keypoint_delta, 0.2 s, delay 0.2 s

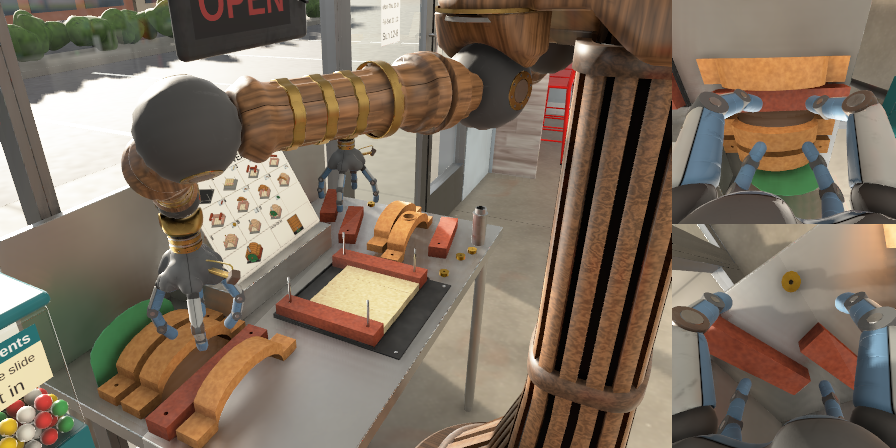R 14 727 1741, 0 100 0, -27 0 -96, 185, tips 0 -102 179, 102 0 179, 0 102 179, -96 0 180. L -294 631 864, 0 100 0, 25 0 -97, 90, tips 0 55 179, 54 0 179, 0 -55 179, -55 1 179. Base. Camera 787, -2 43 90, 100 4 0

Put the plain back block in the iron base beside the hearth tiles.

R498495501501500494501500504t500503500i497500500m500497500r497500499 L500500500499500505501500496t500500500i500500500m500500499r500500500 B500500500
